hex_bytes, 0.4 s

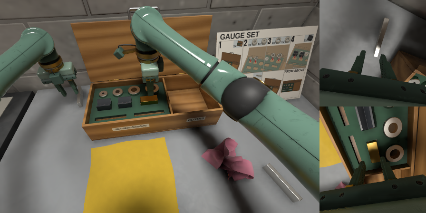R -36 372 398, -1 100 0, -16 0 99, 37. L -369 441 449, 1 100 -1, 96 0 29, 36. Base. Head 0 50. Camera 520, 0 77 64, 100 0 0

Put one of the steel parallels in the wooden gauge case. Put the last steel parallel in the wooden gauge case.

7317757FB8007FD88FAAD83681A81A800800800AD3800800800800800
